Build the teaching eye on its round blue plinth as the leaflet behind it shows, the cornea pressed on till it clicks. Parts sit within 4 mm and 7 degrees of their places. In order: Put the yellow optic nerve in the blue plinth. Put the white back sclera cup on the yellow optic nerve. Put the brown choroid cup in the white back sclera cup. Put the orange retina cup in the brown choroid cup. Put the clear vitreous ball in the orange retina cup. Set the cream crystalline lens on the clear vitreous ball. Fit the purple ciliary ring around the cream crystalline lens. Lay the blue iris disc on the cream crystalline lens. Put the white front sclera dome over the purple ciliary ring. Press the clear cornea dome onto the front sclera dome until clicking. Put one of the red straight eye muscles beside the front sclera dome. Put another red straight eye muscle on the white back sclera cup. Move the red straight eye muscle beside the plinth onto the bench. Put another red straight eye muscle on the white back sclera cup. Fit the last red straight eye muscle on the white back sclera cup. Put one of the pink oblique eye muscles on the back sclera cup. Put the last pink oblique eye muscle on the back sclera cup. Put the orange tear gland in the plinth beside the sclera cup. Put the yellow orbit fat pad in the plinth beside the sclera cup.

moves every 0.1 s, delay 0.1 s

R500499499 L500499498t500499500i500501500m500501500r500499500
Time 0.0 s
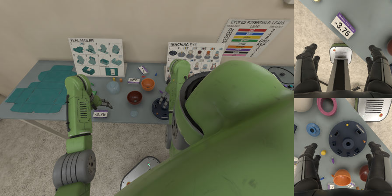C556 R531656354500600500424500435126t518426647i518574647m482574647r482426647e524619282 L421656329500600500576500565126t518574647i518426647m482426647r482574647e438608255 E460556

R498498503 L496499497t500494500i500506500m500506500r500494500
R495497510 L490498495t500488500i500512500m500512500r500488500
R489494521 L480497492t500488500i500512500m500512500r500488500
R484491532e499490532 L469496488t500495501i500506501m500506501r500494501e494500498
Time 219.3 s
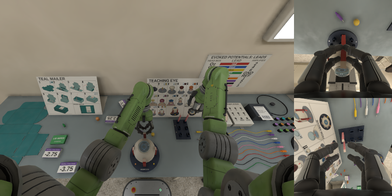C550 R564647354488599501489500401023t519481647i518520647m482520647r482481646e553604281 L490658321501595467600500502000t518506646i518493646m482487647r482516646e457603271 E500550

L499501498
L499500499
hold
hold
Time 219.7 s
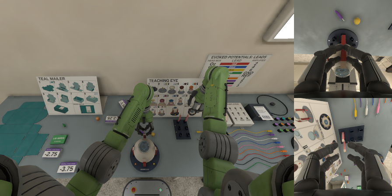C550 R564647354488599501489500401023t519481647i518520647m482520647r482481646e553604281 L490658320501595467600500502000t518506646i518493646m482487647r482516646e457604270 E500550

hold
hold
R498499499
R497499499 L499500498
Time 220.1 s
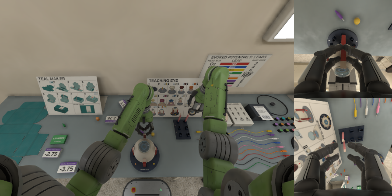C550 R564647354488599501489500401023t519481647i518520647m482520647r482481646e553604281 L490658320501595467600500502000t518506646i518493646m482487647r482516646e457604271 E500550

hold
hold
L499499499
hold
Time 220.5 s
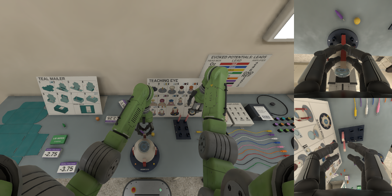C550 R563646354488599501489500401023t519481647i518520647m482520647r482481646e552604281 L490658320501595467600500502000t518506646i518493646m482487647r482516646e457604270 E500550

L499501498498500500500
L498505497496500500500
L498506498496500500500
L498504498497500500500
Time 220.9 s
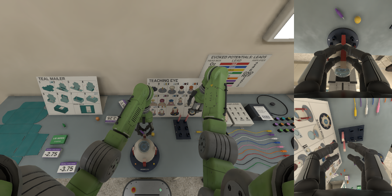C550 R563646354488599501489500401023t519481647i518520647m482520647r482481646e552604281 L489660319500593464600500502000t518506646i518493646m482487647r482516646e457604272 E500550

L499501499
hold
hold
hold
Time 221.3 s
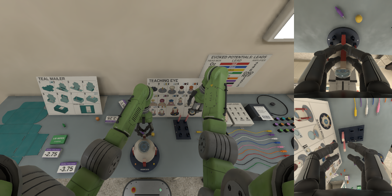C550 R563646354488599501489500401023t519481647i518520647m482520647r482481646e552604281 L489660319500592462600500502000t518506646i518493646m482487647r482516646e457603272 E500550

hold
hold
L499500499499500500500
L499500499497500500500
L500500499496500500500
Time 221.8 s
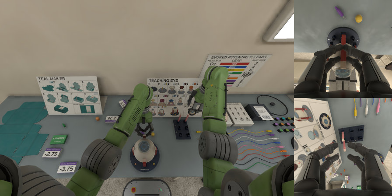C550 R563646354488599501489500401023t519481647i518520647m482520647r482481646e552604281 L489660319500592461600500502000t518506646i518493646m482487647r482516646e458603273 E500550

L500500499496500500500
hold
L499500499499500500500
hold
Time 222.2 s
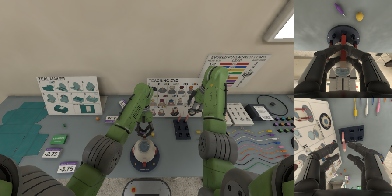C550 R563647354488599501489500401023t519481647i518520647m482520647r482481646e552604281 L489661319500590456600501502000t518506646i518493646m482487647r482516646e458601275 E500550

hold
hold
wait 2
L499500498
L499501498
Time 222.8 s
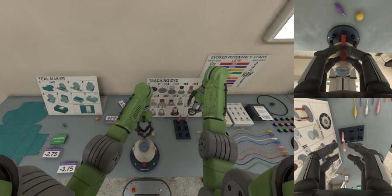C550 R563647354488599501489500401023t519481647i518520647m482520647r482481646e552604281 L489661319500590456600501502000t518506646i518493646m482487647r482516646e458601275 E500550

L499502498
L499503499
L499504499
L499504499
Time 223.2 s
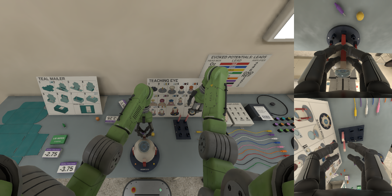C550 R563646354488599501489500401023t519481647i518520647m482520647r482481646e552604281 L489662319500590456600501502000t518506646i518493646m482487647r482516646e458602275 E500550

hold
hold
L500500499
hold
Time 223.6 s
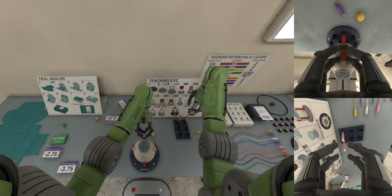C550 R563647354488599501489500401023t519481647i518520647m482520647r482481646e552604281 L489663319500590456600501502000t518506646i518493646m482487647r482516646e458604275 E500550

hold
hold
L499506499
L499512499
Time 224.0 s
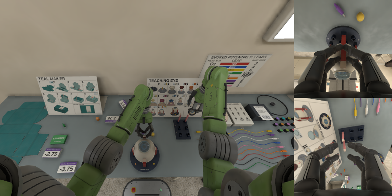C550 R563646354488599501489500401023t519481647i518520647m482520647r482481646e552604281 L489663319500590456600501502000t518506646i518493646m482487647r482516646e458604275 E500550

L499510499
hold
L500500498t500501500i500499499m500503499r500497499
L499500498t500508500i500493500m500497499r500501499
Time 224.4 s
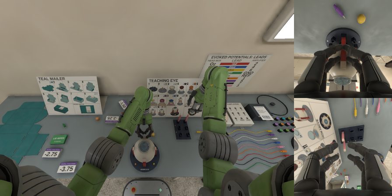C550 R563647354488599501489500401023t519481647i518520647m482520647r482481646e552604281 L489667319500590456600501502000t518506646i518493646m482487647r482516646e458607275 E500550

Lt500512501i500488501m500494500r500503500
Lt500511501i500489501m500493500r500504500
hold
Lt500503500m500498500
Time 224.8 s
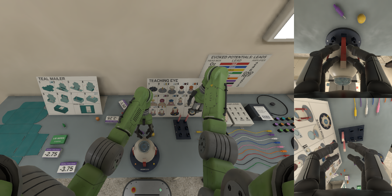C550 R563646354488599501489500401023t519481647i518520647m482520647r482481646e552604281 L489667319500590456600501502020t518518647i518482647m482481647r482519646e458607275 E500550

hold
hold
hold
hold
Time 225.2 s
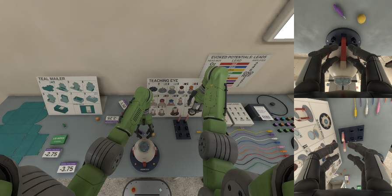C550 R563646354488599501489500401023t519481647i518520647m482520647r482481646e552604281 L489667319500590456600501502023t518520647i518481647m482480647r482520646e458607275 E500550

R502503499500499500500t500502500i500497500m500497500r500502500 L500497506
R505507499500497500500t500503499i500494498m500495499r500505499 L500494513
R508512499501495499500t500502500i500498500m500498500r500502500 L499492515
R509515499501493499500t500502499i500496499m500497499r500504499 L498489514
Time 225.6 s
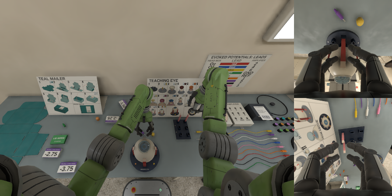C550 R565650354488599501494500400017t519483646i518516646m482516646r482484646e553605281 L489665324500590456600501502023t518520647i518481647m482480647r482520646e459605280 E500550

R507516498500493500500t500505499i500492498m500493498r500507498 L492486513502500501500
R504515498500495500500t500500501i500501500m500501500r500499500 L484484513505500501500
R501512498t500499501m500502501r500498501 L472489512509500500500
R499508498501499500500 L461496511512500500500
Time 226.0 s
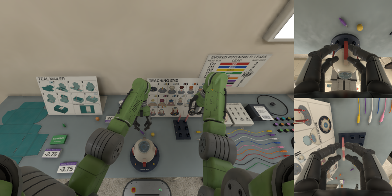C550 R568657354488599500501500400014t519484646i518514646m482515646r482485646e554608281 L482660330500593462600501502023t518520647i518481647m482481647r482520646e457601280 E500550

R499505498r500498501 L453502510513500500500
L452504509512500500500
R499500499500500499500 L451506509512501501500
L451506509512501501500
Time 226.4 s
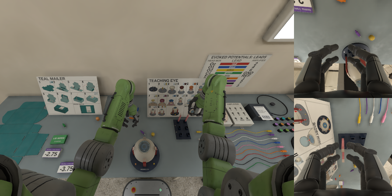C550 R568658354488599500502500400017t519483647i518517646m482517647r482483647e554609281 L462661335500598481600500502023t518520647i518481647m482481647r482520646e449607272 E500550

L451507509513500501500
L451507508512500501500
L454507507509500500500
L458507507506500500500
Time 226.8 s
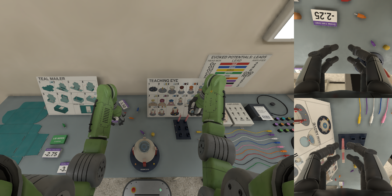C550 R568658354488599500502500400017t519483647i518517646m482517647r482483647e554609281 L441664340500600497600500502023t518520647i518481647m482481647r482520646e443613265 E500550

L468505505503500501500
L479503504
L490501502501500501500
hold
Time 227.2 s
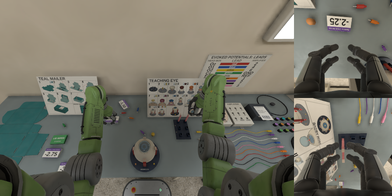C550 R568658354488599500502500400017t519483647i518517646m482517647r482483647e554609281 L431666342500600500600500502023t518520647i518481647m482481647r482520646e441614266 E500550

L500499498
hold
R500500499
R500504499
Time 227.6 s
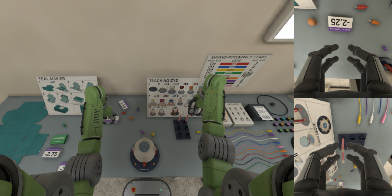C550 R568658354488599500502500400017t519483647i518517646m482517647r482483647e554609281 L431666342500600500600500502023t518520647i518481647m482481647r482520646e441614266 E500550

R501509499
R501515499500500501500
R501519499 L500500499
R500518499
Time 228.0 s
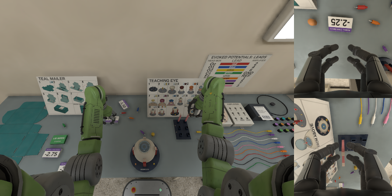C550 R568665354487599500502500400017t519483647i518517646m482517647r482483647e554612281 L431666342499600500600501502023t518520647i518481647m482481647r482520646e441614266 E500550

R500514499e499504499
R500508499
R499504498
hold
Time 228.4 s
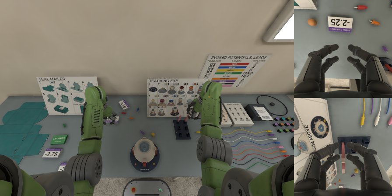C550 R568670354487599500502500400017t519483647i518517646m482517647r482483647e554614280 L431667342499600500600501502023t518520647i518481647m482481647r482520646e441614266 E500550

hold
R500499499
Rt500505500i500496500m500495500r500505500
hold
Rt500505500m500495500r500505500
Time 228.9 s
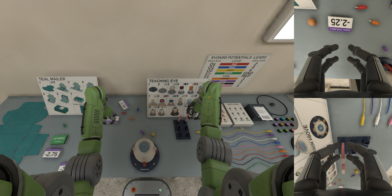C550 R568670354487599500502500400012t519487647i518515646m482514647r482486647e554614280 L431667342499600500600501502023t518520647i518481647m482481647r482520646e441614266 E500550

Rt500505500i500496500m500495500r500505500
Rt500505500i500496500m500495500r500505500
Rt500505500m500499500r500501500
Rt500505500i500496500m500500499r500500499
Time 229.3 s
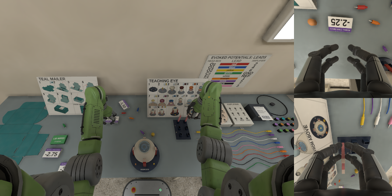C550 R568670354487599500502500400003t519492647i518511646m482512647r482488648e554614280 L431667342499600500600501502023t518520647i518481647m482481647r482520646e441614266 E500550

Ri500496500
Ri500496500
Ri500495500
Rt500504498i500496498m500495498r500505498
Ri500495497m500494498r500506498
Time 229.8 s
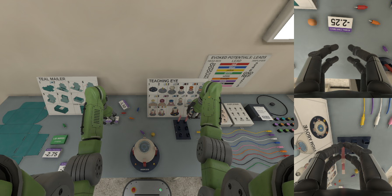C550 R568670354487599500502500400000t519495647i518508646m482511646r482489646e554614280 L431667342499600500600501502023t518520647i518481647m482481647r482520646e441614266 E500550

Rt500505498m500494498r500506498
hold
R500495499i500495498 Lt500505500i500494500m500495500r500505500
R500488499 Lt500506500i500493500m500493500r500506500
R499478498 Lm500494500
R498468496t500503498i500495498 Le500507503
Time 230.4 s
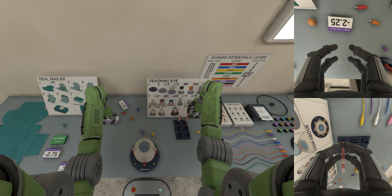C550 R568666354487599500502500400000t519496647i518508646m482511646r482489646e554612280 L431667342499600500600501502032t518524647i518476647m482476647r482524646e441614266 E500550

R493463490500497500500
R484465482499492500500i500496498
R472472477499486501500e489489485
R459481477499481501500e486499486 Le500499501
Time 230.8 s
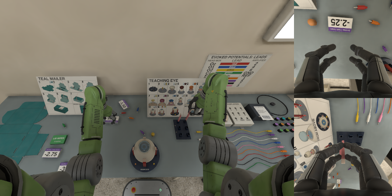C550 R564651349488599500509501400000t519496646i518508646m482511646r482489646e551606275 L431666342499600500600501502036t518526647i518474647m482474647r482526646e441615266 E500550

R449490482499479501500
R443498488498479502500
R441502487498479502500
R442502481499480502500
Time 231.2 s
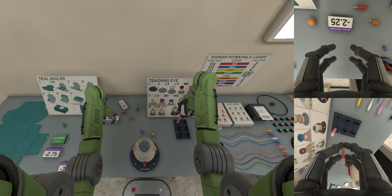C550 R542647342487599495539500408000t519496646i518508646m482511646r482489646e544606271 L431666342499600500600501502036t518526647i518474647m482474647r482526646e441615266 E500550

R447502473499480502500
R452506464499481502500
R458511459499483501500
R464515458499487501500t500502498
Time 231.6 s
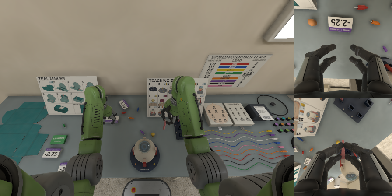C550 R522649332488599491561500421000t519496646i518508646m482511646r482489646e540610264 L431666342499600500600501502036t518526647i518474647m482474647r482526646e441615266 E500550

R471517464499491501500
R478518473t500502499
R485515482
R490511488i500497499
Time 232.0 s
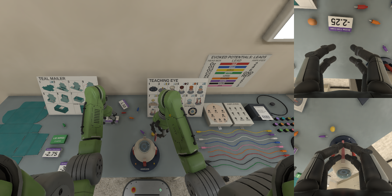C550 R509656317489599489571500430000t519495646i518508646m482511646r482489646e539616255 L431666342500600500600500502036t518526647i518474647m482474647r482526646e441615267 E500550

R494507492499500501500
R498503496
R499500498
hold
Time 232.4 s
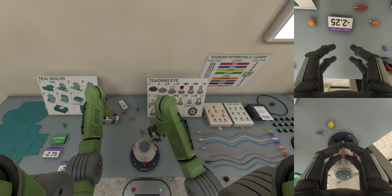C550 R506659314488599488571500430000t519495646i518508646m482511646r482489646e540619252 L431666342500600500600500502036t518526647i518474647m482474647r482526646e441615266 E500550

hold
hold
hold
hold
R502500499 L501499499
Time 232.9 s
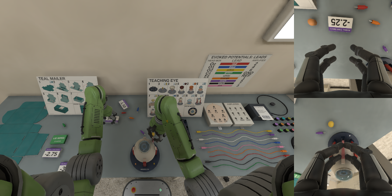C550 R505659314488599488571500430000t519495646i518508646m482511646r482489646e539619252 L431666342500600500600500502036t518526647i518474647m482474647r482526646e441615266 E500550

hold
L501499499
hold
hold
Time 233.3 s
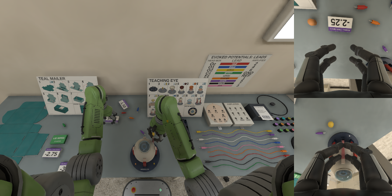C550 R506659314488599488571500430000t519495646i518508646m482511646r482489646e540620252 L432666342500600500600500502036t518526647i518474647m482474647r482526646e441615266 E500550

R500503499
R499506499e500500500
R499505499e500498500
R500502499e500498500
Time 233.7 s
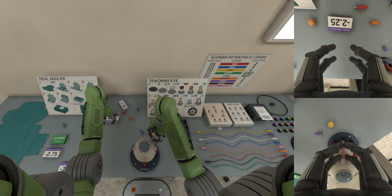C550 R506662314488599488571500430000t519495646i518508646m482511646r482489646e540620252 L432667342500600500600500502036t518526647i518474647m482474647r482526646e441615266 E500550

Le500503502
R501499499500500500500
hold
hold
